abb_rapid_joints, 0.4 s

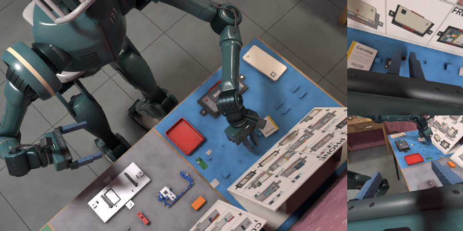R joints -13 32 43 139 -66 89 -49, 287 -232 201, 34 88 -32, 94 -30 18, 110. L joints 65 27 -70 83 -140 72 51, 633 125 35, 57 -3 -82, -6 -100 0, 18. Torso joints 330. Base. Camera 791 -321 1400, -29 24 -93, 73 68 -5
T_ROB_R: MoveAbsJ [-13.2,32.5,43.2,138.9,-66.1,89.3,-48.9], vmax, fine, tool0;
T_ROB_R: g_MoveTo 110.0;
T_ROB_L: MoveAbsJ [64.8,27.0,-69.6,83.0,-139.7,71.6,50.8], vmax, fine, tool0;
T_ROB_L: g_MoveTo 18.0;
Set_torso [329.8];
Set_base [0.0,0.0,0.0];

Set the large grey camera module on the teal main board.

T_ROB_L: MoveAbsJ [64.0,26.9,-69.9,82.4,-140.3,70.5,50.9], vmax, fine, tool0;
